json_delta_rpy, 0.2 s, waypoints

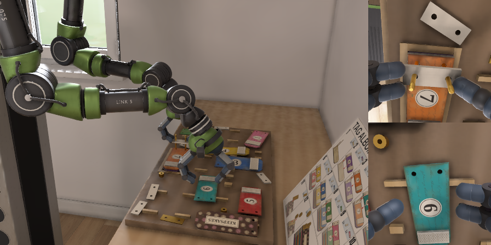R 520 -80 71, 2 -7 -100, -100 -7 -2, 50, tips 0 -34 131, 12 33 132, -12 33 132. L 396 173 63, 2 1 -100, 100 1 2, 45, tips 0 31 129, 12 -31 131, -12 -31 131. Base. Camera 638 -930 583, -19 91 -37, 98 21 1

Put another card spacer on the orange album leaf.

{"right": {"position": {"x": 0.1, "y": -0.6, "z": -0.1}, "rotation": {"roll": 0.1, "pitch": 0.0, "yaw": -0.7}, "thumb": {"thumb_x": 0.0, "thumb_y": -0.2, "thumb_z": 0.1}, "index": {"index_x": 0.0, "index_y": 0.2, "index_z": 0.0}, "middle": {"middle_x": 0.0, "middle_y": -0.2, "middle_z": -0.2}}, "left": {"position": {"x": -0.3, "y": 0.5, "z": -12.4}, "rotation": {"roll": -0.2, "pitch": 0.1, "yaw": 0.0}, "grip": 0.24, "thumb": {"thumb_x": 0.0, "thumb_y": -15.9, "thumb_z": -7.0}, "index": {"index_x": 0.0, "index_y": 12.0, "index_z": -4.0}, "middle": {"middle_x": 0.0, "middle_y": 12.0, "middle_z": -4.0}}, "base": {"forward": 0.3, "left": 0.6, "turn_left": 0.0}}
